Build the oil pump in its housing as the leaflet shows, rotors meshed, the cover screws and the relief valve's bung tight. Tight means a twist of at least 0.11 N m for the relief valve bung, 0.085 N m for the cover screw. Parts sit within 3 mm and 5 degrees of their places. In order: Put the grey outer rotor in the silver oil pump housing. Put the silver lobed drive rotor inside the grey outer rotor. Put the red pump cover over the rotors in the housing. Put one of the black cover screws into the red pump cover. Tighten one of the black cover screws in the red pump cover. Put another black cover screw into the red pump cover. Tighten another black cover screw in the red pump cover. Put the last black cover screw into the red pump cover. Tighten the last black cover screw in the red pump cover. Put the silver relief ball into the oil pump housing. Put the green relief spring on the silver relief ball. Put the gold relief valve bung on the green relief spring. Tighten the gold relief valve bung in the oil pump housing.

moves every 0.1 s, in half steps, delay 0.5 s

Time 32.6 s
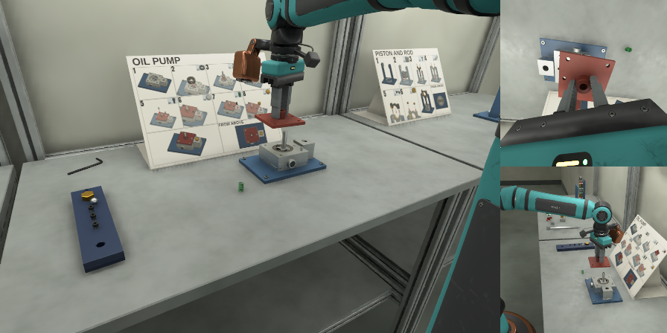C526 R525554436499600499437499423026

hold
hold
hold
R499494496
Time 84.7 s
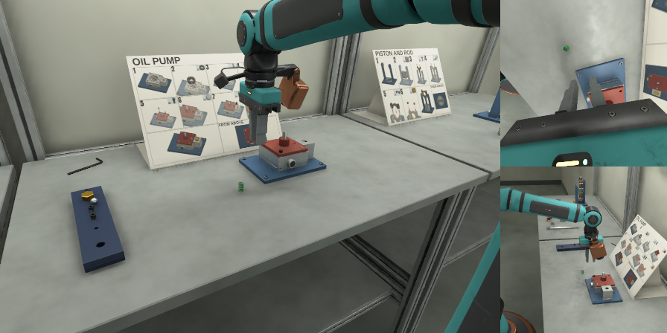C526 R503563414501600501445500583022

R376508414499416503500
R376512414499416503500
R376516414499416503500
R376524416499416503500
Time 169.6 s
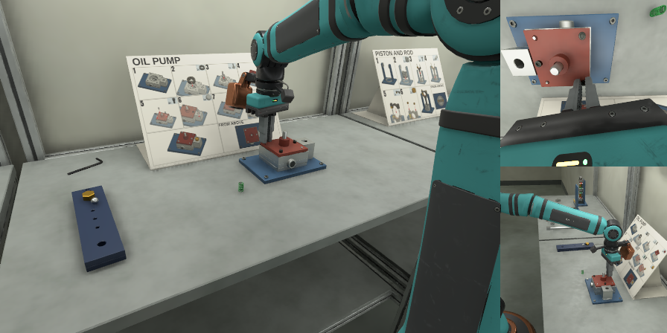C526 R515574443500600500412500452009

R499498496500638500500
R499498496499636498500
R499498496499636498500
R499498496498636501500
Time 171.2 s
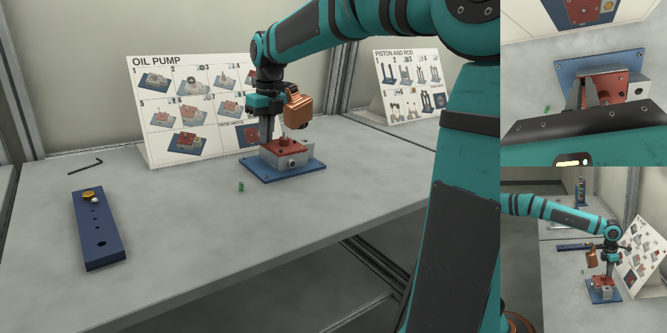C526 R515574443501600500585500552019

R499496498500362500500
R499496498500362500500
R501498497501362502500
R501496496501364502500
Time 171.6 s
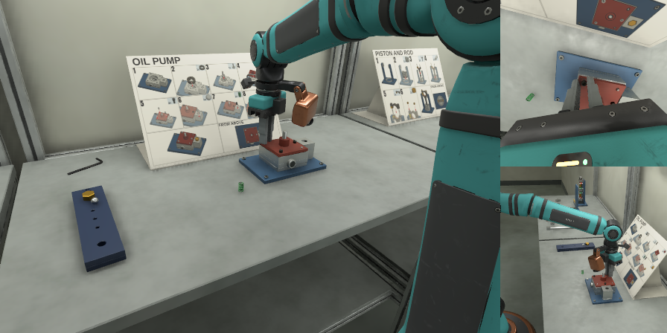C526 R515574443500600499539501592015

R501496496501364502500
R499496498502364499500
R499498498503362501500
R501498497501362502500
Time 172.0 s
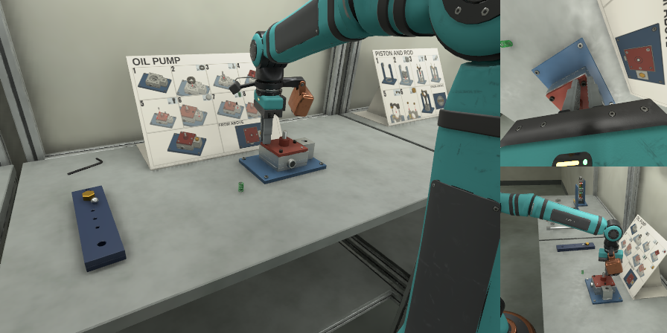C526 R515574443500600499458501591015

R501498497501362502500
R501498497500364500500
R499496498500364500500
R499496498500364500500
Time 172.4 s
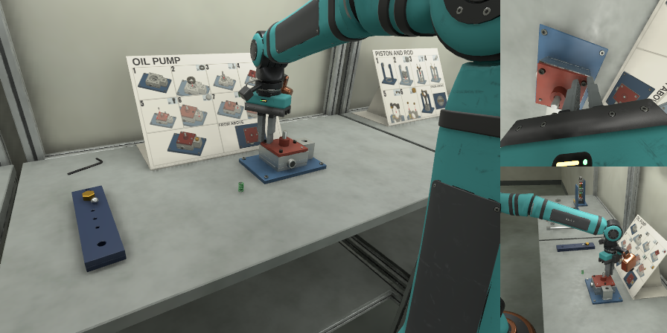C526 R515574443500600500405500530015

R501496497501364502500
R501498497501362502500
R501498497500362500500
R499498498500362500500
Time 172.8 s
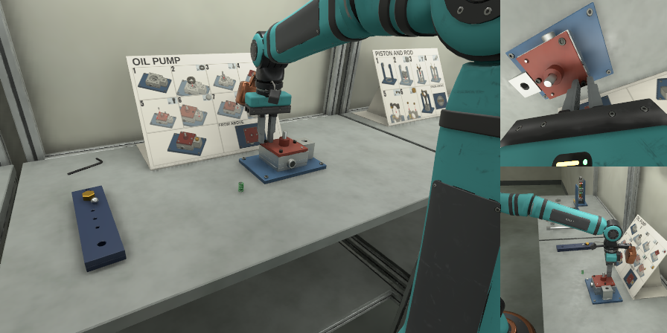C526 R515574443500600500414500450015

R499498498500364500500
R501496497498364501500
R501496497500364500500
R499498498500362500500
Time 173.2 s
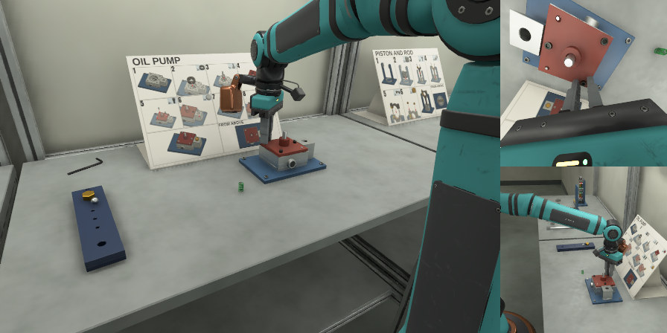C526 R515574443500600500479500402015

R499498496500362500500
R499498496500364500500
R501496497500372500500
R501496497500410500500
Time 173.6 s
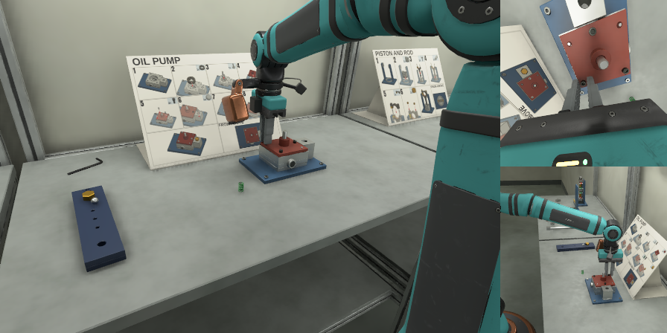C526 R515574443500600500558500419015

R501496497499454498500
R499498498
hold
R499498498500500500500
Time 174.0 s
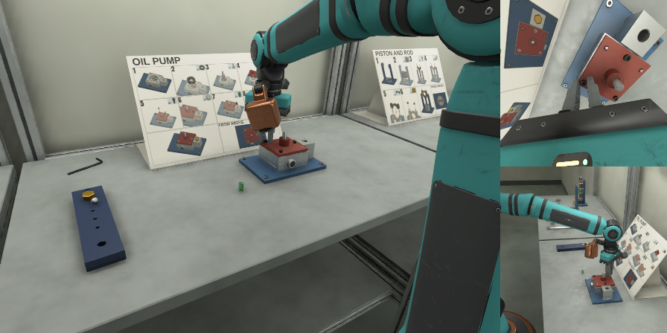C526 R515574443500600500599500487015

hold
hold
R501496497502500499485
hold
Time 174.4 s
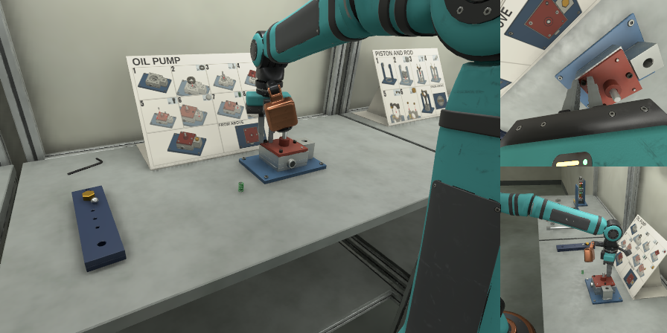C526 R515574443500600499600500508015

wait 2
R499496496500502500500
R499496496500516500500
R499496496500534500500
R499496498500558500500
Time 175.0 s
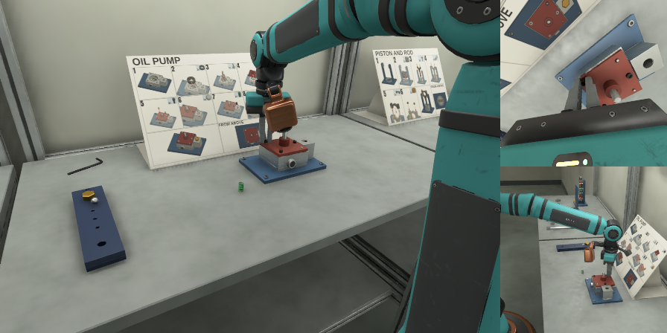C526 R515574443501600500600499508009

R501496497500578500500
R501496497500598500500
R501496497501612502500
R499496496500620500500
R499496496500622500500
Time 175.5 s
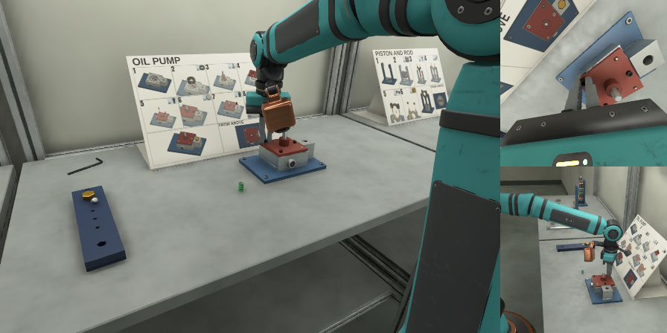C526 R515574443501600500600499496009

R501496496500624500500
R501496496502624499500
R501496496502624499500
R501496496502624499500
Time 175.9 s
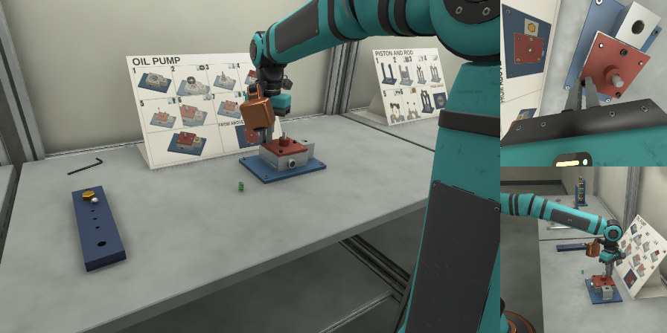C526 R515574443500600500580499440009

R501496496500624500500
R501496496500624500500
R501496496500624500500
R501496496500624500500
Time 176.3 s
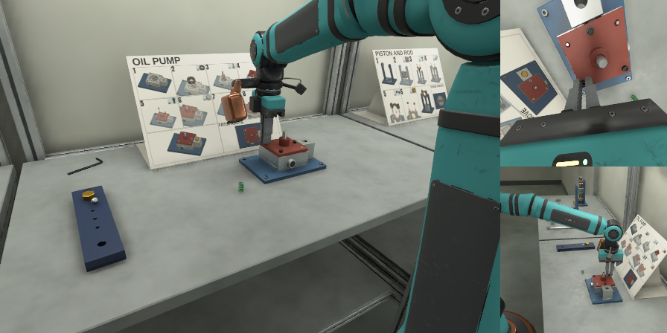C526 R515574443501600499518499402009

R501496496500624500500
R501496496499624498500
R501496496499624498500
R501496496499624498500
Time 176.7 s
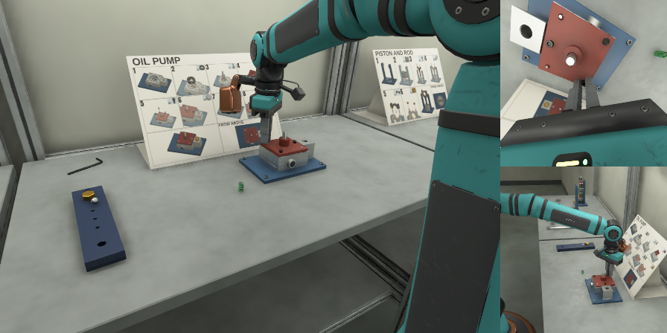C526 R515574443500600499446499416009

R499496498502624499500
R499498498500496500500
hold
hold
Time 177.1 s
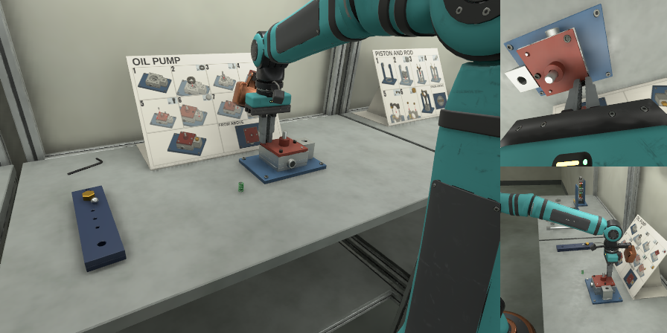C526 R515574443500600499403500476009

hold
hold
R501498497500546500500
R501498497502592499500
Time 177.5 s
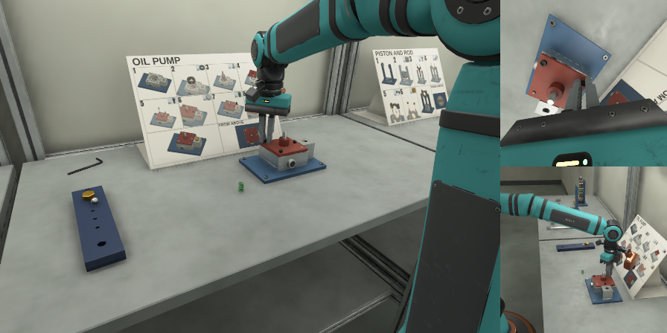C526 R515574443500600499402500522009

R501498497501628497500
R501498497501634497500
R501498497499636496500
R501498497499636498500
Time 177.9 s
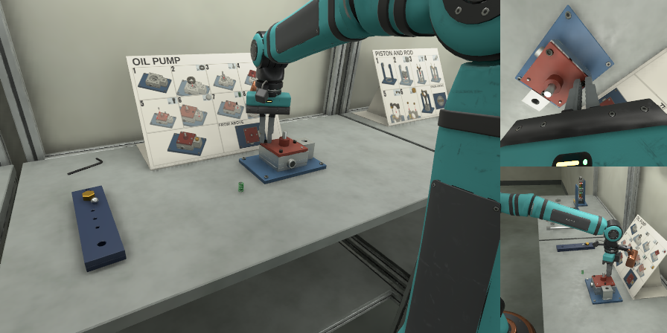C526 R515574443500600499400500503008

R501496496499638498500
R501496496499630498500
R501496496499592498500
R501496496497548499510
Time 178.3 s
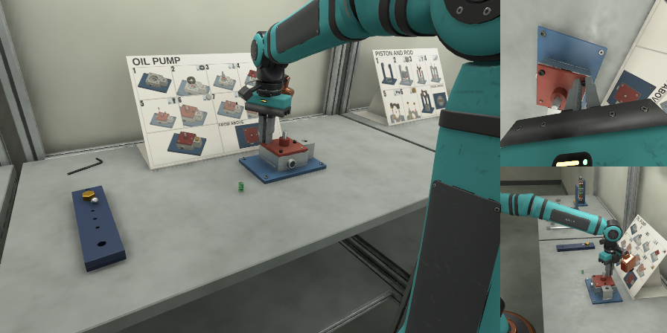C526 R515574443500600499427500569009

R501498496499516498506
hold
hold
hold
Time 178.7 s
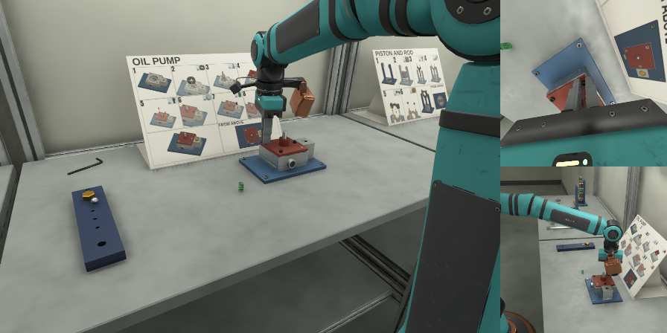C526 R515574443500600500499500600009

R499496498
hold
hold
hold
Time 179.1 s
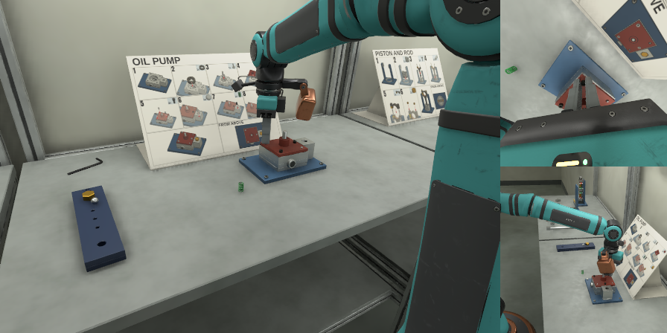C526 R515574443501600499512500599015

hold
R499484496501498502500
R494470494503492501513
R474454479503470501500
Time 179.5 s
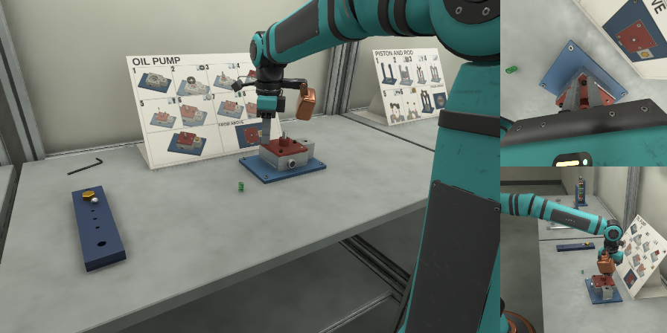C526 R515574443501600499512501599015

R447446460502448499500
R417450438500424500500
R398460424500412500500
R386472415500406500500
R383480411501404502500
R381488410501404502500
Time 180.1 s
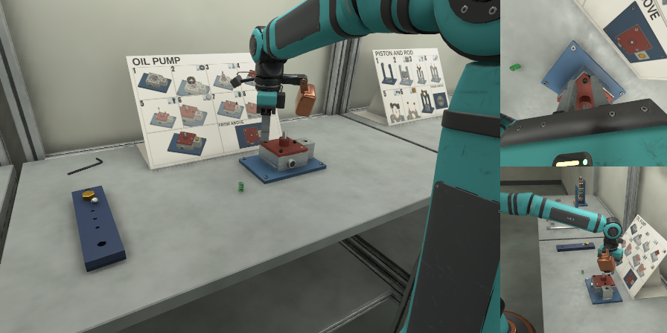C526 R513569442500600500502500600028

R379492411499404503500
R379496411498404501500
R379498411498402501500
R381502410501402502500
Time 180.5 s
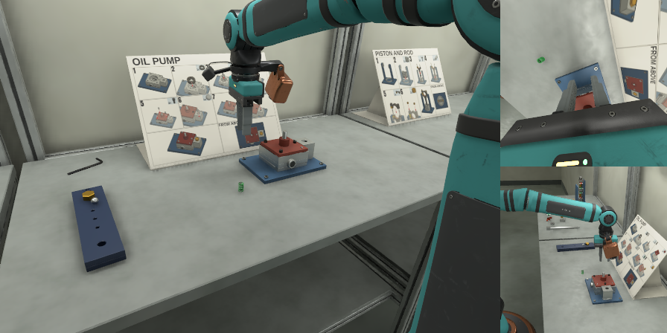C526 R495563429501600501452500588028

R381506410499404503500
R381512412499404503500
R380516413499404503500
R381524412499404503500
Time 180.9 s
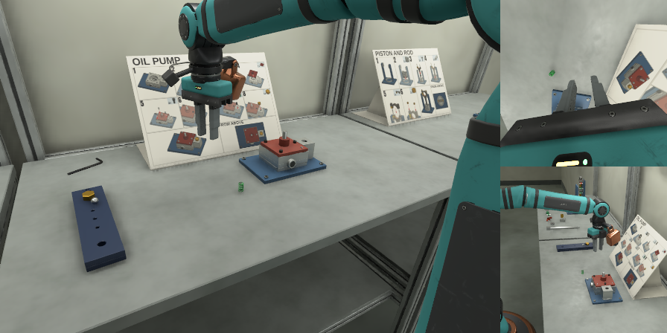C526 R474562414501600500411500546028

R384530413499404503500
R393542421498408501500
R407550431498416501500
R437552453499438503500
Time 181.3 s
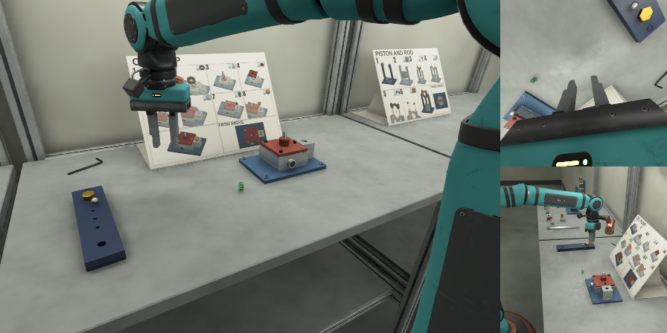C526 R453563399501600501401501489028

R466544473499460503500
R488528489499480503500
hold
hold
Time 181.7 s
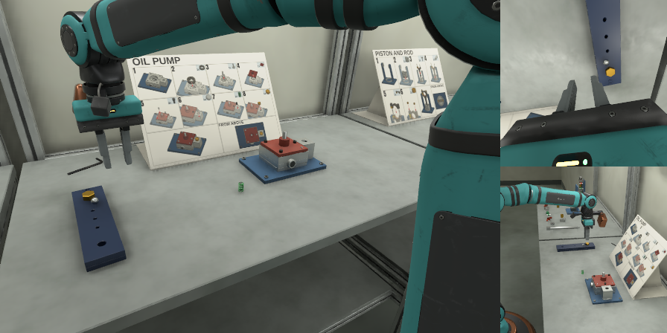C526 R433569385501600500422501437028

hold
hold
hold
R503498501
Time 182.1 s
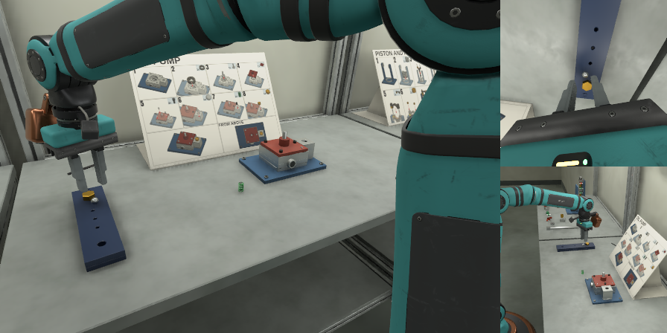C526 R426576380500600500440500420028

hold
hold
R503496501
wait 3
R503510495
R502520493
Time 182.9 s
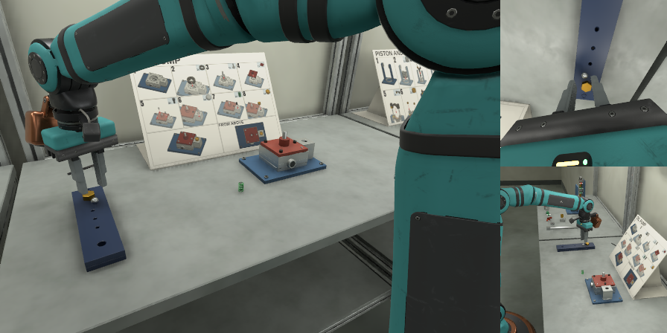C526 R426577380500600500440500420028

R502530493
R501532496
R501528497
R502520499
R502508499
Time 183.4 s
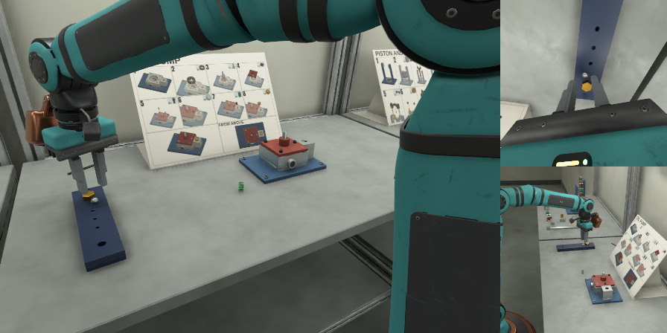C526 R427577380500600500440500420028

R502502499
hold
R502498499500500500472
hold
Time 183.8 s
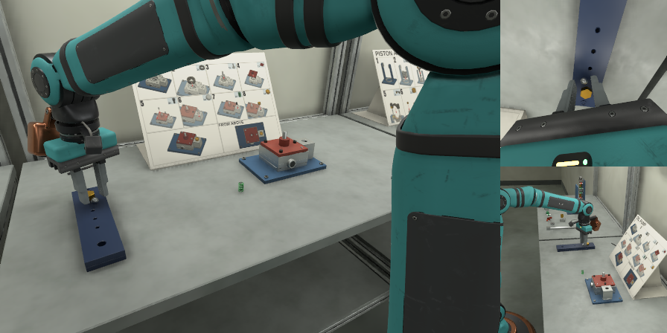C526 R426583380500600500440500420028

hold
hold
hold
hold
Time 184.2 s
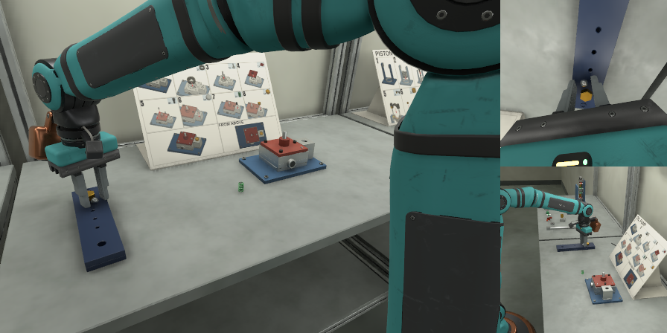C526 R426584380500600500440500420028

R512488505
R526478515
R559468534
R590462551
R617458563
R630456570
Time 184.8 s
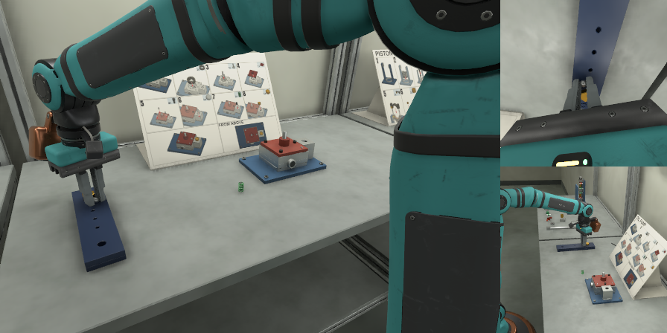C526 R427584380500600500440500420012

R635456572
R636458572
R638460569
R639460567
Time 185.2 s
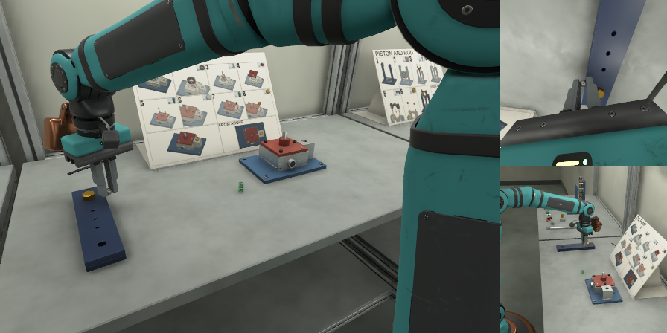C526 R437579386499600499440499420012

R639462567
R640464564
R642466564
R644470563
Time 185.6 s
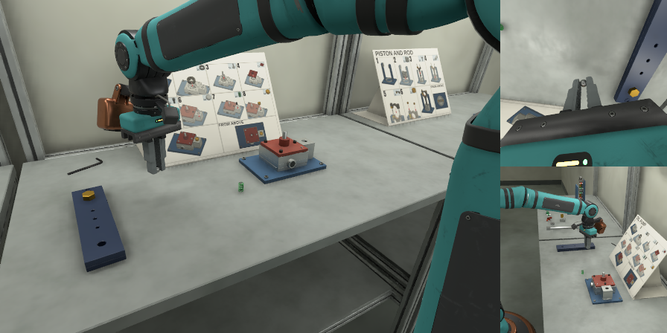C526 R460572398499600499440499420012

R644472563
R644480563
R643486565
R640494570
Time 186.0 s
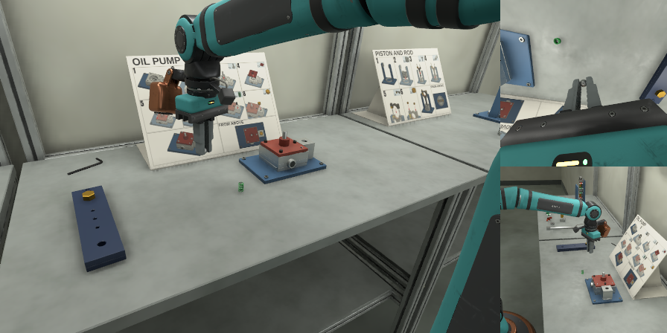C526 R484566409499600499440498420012

R636506578
R627518587
R610534595
R590542597
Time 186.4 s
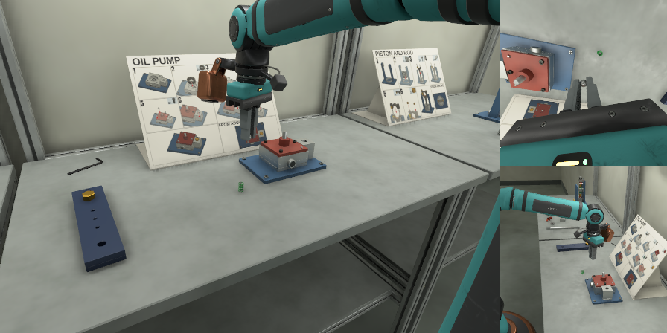C526 R509561420499600499440499420012

R561542579
R537534555
R515520527
hold
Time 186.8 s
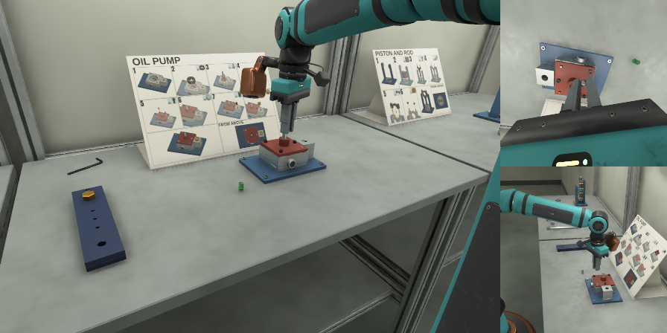C526 R532563434499600499440499420012

R500500500502500499500
R499498498
hold
hold
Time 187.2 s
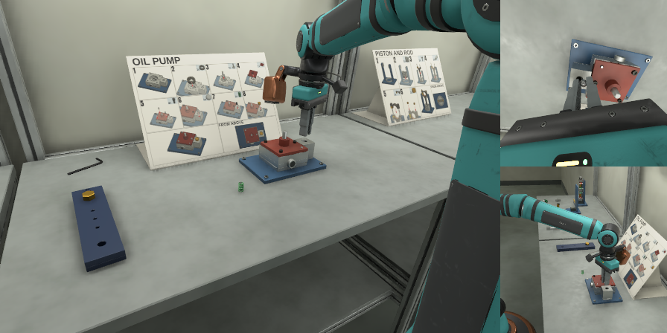C526 R543570447499600499440499420012

hold
hold
R499496496
hold
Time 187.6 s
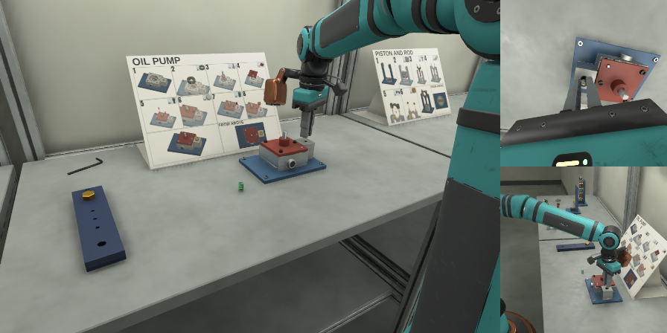C526 R543571448500600500440500420012

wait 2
R499498498
R499502498
R499504496
R499508496
R501508496
R501508497
R501508497
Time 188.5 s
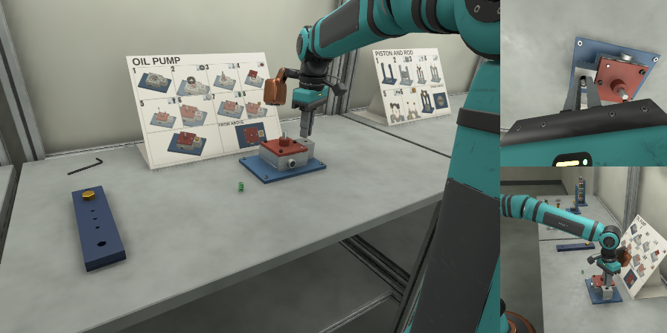C526 R543571448500600500440500420012

R499506498
R499506498500500500510
R499502498500500500508
hold
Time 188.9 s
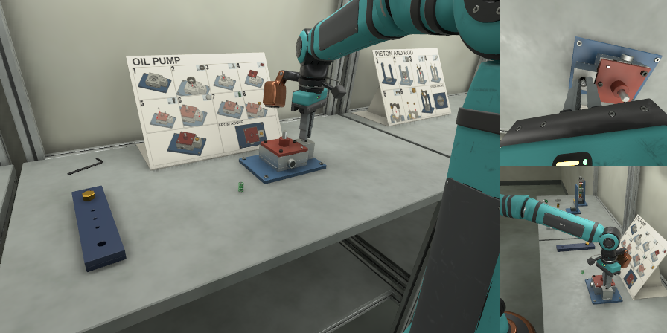C526 R543573448500600500440500420012

hold
hold
hold
hold
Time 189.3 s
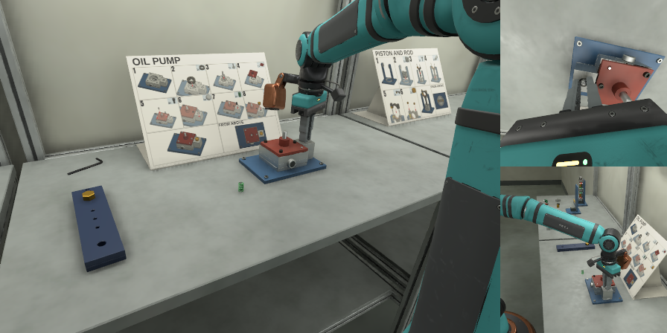C526 R542574448500600500440500420021

R499486490
R493476477502500499510
R480464445
R467460416
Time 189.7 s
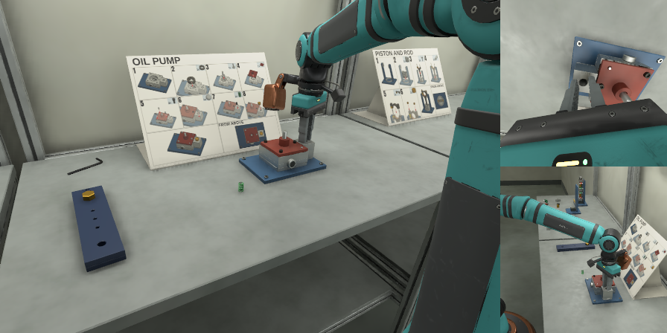C526 R542574448500600500440500420020

R445460394500500500500
R425468390
R401488401
R385512415
R380536421
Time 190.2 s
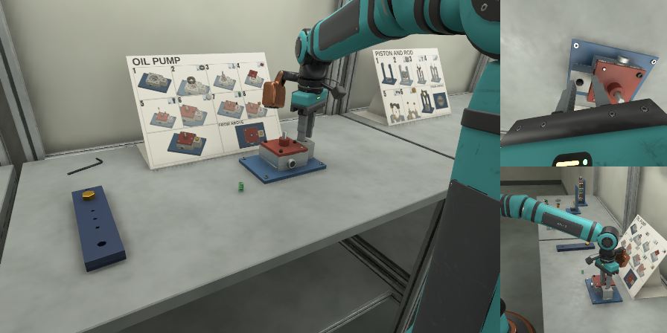C526 R541570443500600500440500420030

R383548418
R396550412
R407546414
R432538433
